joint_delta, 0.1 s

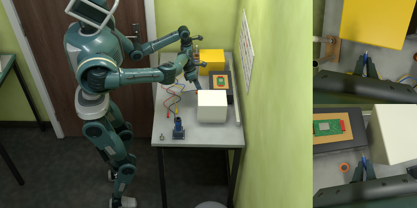R joints 77 -6 -107 58 -119 82 -98, 548 5 93, 34 -33 -88, -20 -94 27, 11. L joints 32 9 2 77 8 -95 -16, 568 295 78, 24 -1 -97, -21 -98 -5, 11. Torso joints 477. Base. Camera 204 -1385 1376, 5 72 -70, 99 -13 -6

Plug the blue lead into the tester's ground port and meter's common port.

R490496495481496488494489 L500499499490499510500489 B500500500
